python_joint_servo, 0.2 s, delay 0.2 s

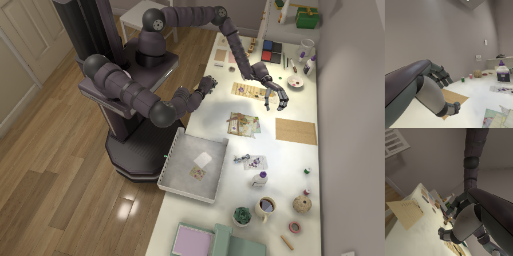R joints 11 85 31 121 -64 -36 -56, 373 266 71, 19 72 -67, -24 69 68, 21, tips 15 14 139, 16 64 139, 7 35 79, -9 32 70, -22 32 62. L joints 57 78 38 81 -108 -37 45, 740 277 92, 42 -68 -60, -78 8 -62, 50, tips 15 -9 140, 21 -75 141, 4 -75 141, -12 -75 136, -28 -77 121. Torso joints 538. Camera 786 -651 1131, -28 48 -83, 86 52 0
right.servo_j([0.186, 1.488, 0.535, 2.108, -1.123, -0.624, -0.983])
right.gripper.move(0.021)
right.move_thumb(0.015, 0.014, 0.139)
right.move_index(0.016, 0.064, 0.139)
right.move_middle(0.007, 0.035, 0.079)
right.move_ring(-0.009, 0.032, 0.070)
right.move_little(-0.022, 0.032, 0.062)
left.servo_j([0.994, 1.353, 0.670, 1.419, -1.894, -0.638, 0.784])
left.gripper.move(0.050)
left.move_thumb(0.015, -0.009, 0.140)
left.move_index(0.021, -0.075, 0.141)
left.move_middle(0.004, -0.075, 0.141)
left.move_ring(-0.012, -0.075, 0.136)
left.move_little(-0.028, -0.077, 0.121)
torso.move(0.538)

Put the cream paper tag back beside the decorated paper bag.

right.servo_j([0.348, 1.724, 0.425, 2.115, -1.530, -0.822, -0.764])
right.gripper.move(0.015)
right.move_thumb(0.015, 0.019, 0.139)
right.move_index(0.015, 0.062, 0.140)
right.move_middle(0.007, 0.034, 0.080)
right.move_ring(-0.009, 0.032, 0.071)
right.move_little(-0.022, 0.032, 0.063)
left.servo_j([0.992, 1.355, 0.669, 1.416, -1.894, -0.638, 0.785])
left.move_thumb(0.015, -0.010, 0.139)
